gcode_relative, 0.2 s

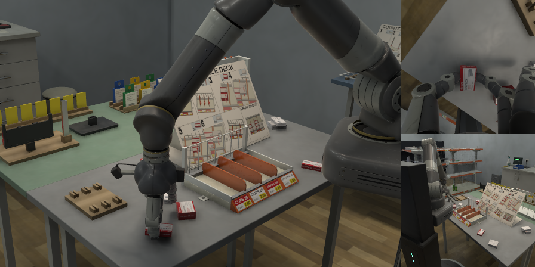R 512 295 36, 1 -2 -100, 37 -93 2, 34, tips 0 -30 176, 30 118 163, 0 27 178, -30 114 166. Base. Camera 20 1178 680, 37 -85 -37, -91 -41 3

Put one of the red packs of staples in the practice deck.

G91 G1 X-6.1 Y-14.5 Z36.9 A-0.3 B0.0 C-5.4 S18.9
